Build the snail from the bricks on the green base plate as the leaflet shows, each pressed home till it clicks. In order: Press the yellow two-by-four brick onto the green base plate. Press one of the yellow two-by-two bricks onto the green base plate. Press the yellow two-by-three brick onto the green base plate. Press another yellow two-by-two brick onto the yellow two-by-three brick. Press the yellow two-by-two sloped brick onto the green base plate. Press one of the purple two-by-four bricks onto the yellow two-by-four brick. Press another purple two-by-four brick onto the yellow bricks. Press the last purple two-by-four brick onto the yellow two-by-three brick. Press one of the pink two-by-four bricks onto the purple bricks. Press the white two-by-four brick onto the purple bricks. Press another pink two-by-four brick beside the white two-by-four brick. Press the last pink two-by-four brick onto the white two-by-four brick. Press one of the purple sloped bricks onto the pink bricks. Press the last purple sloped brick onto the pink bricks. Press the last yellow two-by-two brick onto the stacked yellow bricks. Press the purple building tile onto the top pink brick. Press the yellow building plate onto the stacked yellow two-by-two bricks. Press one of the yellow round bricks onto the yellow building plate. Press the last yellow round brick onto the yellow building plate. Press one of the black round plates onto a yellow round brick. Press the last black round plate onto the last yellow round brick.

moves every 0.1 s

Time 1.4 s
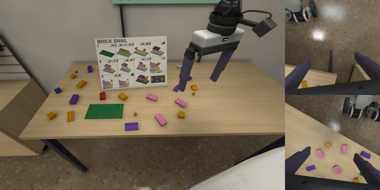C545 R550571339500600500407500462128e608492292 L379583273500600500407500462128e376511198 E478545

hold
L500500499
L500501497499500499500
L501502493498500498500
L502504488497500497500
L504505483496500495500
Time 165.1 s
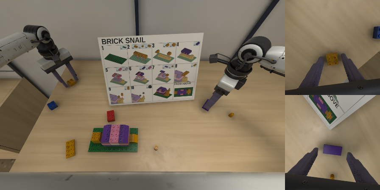C554 R582623333500600500566500575085e627547274 L404630367500600500439500420053e397550293 E500554

hold
L500500500500500500460
L500500500500500500469
hold
hold
L502490497
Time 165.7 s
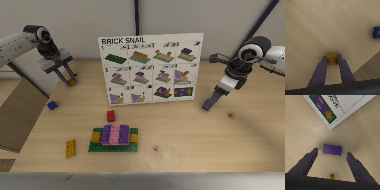C554 R582623333500600500566500575085e627547274 L404630367500600500439500420030e397550293 E500554

L505480492500499500500
L513477481500495500500
L522480468499492500500
L527484461499490499500
L529487459499490499500
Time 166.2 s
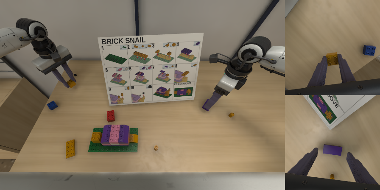C554 R582623333500600500566500575085e627547274 L411620357499600501446500416030e386546284 E500554

L529489458499489499500
L529489457499489499500
L530490457499489499500
L530490458499489500500
L529490458498489500500
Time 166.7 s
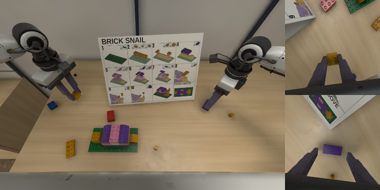C554 R582623333500600500566500575085e627547274 L429613332499600501467501406030e378545276 E500554

L530490458498489499500
L530490458499489499500
L530490458499489499500e499496500
L530490458499489500500
L530490458499490500500
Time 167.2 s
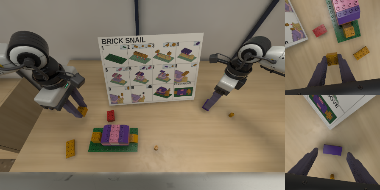C554 R582622333500600500566500575085e627547274 L445608309499600501487500401030e378543275 E500554

L527492462499491499500
L523495467499492499500
L519499474499494500500
L514501481499497500500
L508502489
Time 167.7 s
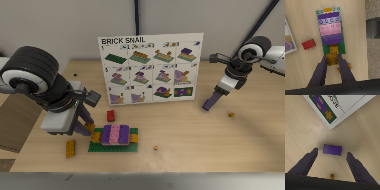C554 R582622333500600500566500575085e627547274 L456606292499600500499500400030e382545281 E500554

L503502496
L501502499
hold
hold
hold
